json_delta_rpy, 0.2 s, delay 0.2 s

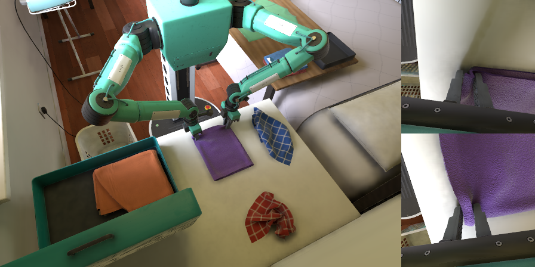R 410 -127 777, 9 14 -99, 100 -1 9, 19. L 413 42 777, 9 -14 -99, 100 0 9, 18. Base. Camera 1031 -426 1847, -49 25 -84, 43 90 3

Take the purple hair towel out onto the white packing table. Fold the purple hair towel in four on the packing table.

{"right": {"position": {"x": -0.5, "y": 0.7, "z": -0.7}, "rotation": {"roll": 0.2, "pitch": -0.4, "yaw": 0.1}, "grip": 0.07}, "left": {"position": {"x": 0.0, "y": -0.1, "z": 0.3}, "rotation": {"roll": -0.2, "pitch": 0.1, "yaw": -0.1}, "grip": 0.07}}
